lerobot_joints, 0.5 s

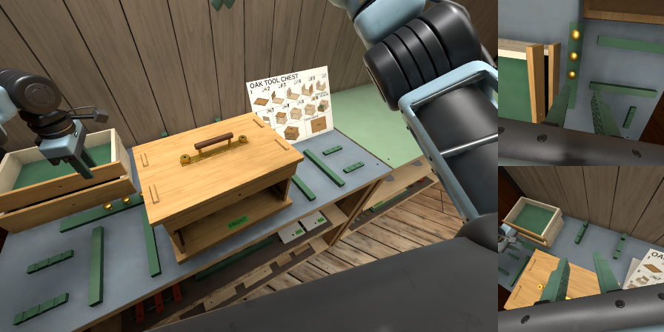R joints 117 12 -48 45 78 -89 -15, 665 -103 531, 46 51 -72, 74 -67 0, 34. L joints 116 39 -105 77 98 -85 -47, 572 294 214, 3 5 -100, -99 -12 -4, 31. Torso joints 493. Base. Head -14 45. Camera 128 -20 579, 68 -18 -71, -25 -97 0
{"right_j1.pos": 117.2, "right_j2.pos": 12.3, "right_j3.pos": -47.6, "right_j4.pos": 45.2, "right_j5.pos": 77.9, "right_j6.pos": -88.8, "right_j7.pos": -14.8, "right_grip.pos": 31, "left_j1.pos": 115.7, "left_j2.pos": 39.2, "left_j3.pos": -105.4, "left_j4.pos": 76.8, "left_j5.pos": 97.5, "left_j6.pos": -84.6, "left_j7.pos": -47.1, "left_grip.pos": 28, "t1.pos": 492.5, "forward.pos": 0.0, "left.pos": 0.0, "turn_left.pos": 0.0, "pan.pos": -14.5, "tilt.pos": 45.1}

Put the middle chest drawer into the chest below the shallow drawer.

{"right_j1.pos": 116.9, "right_j2.pos": 12.9, "right_j3.pos": -47.4, "right_j4.pos": 46.7, "right_j5.pos": 78.0, "right_j6.pos": -89.0, "right_j7.pos": -14.1, "right_grip.pos": 31, "left_j1.pos": 115.9, "left_j2.pos": 39.5, "left_j3.pos": -105.4, "left_j4.pos": 77.7, "left_j5.pos": 97.4, "left_j6.pos": -84.7, "left_j7.pos": -46.6, "left_grip.pos": 28, "t1.pos": 492.5, "forward.pos": 54.2, "left.pos": 12.7, "turn_left.pos": -0.1, "pan.pos": -14.3, "tilt.pos": 45.0}
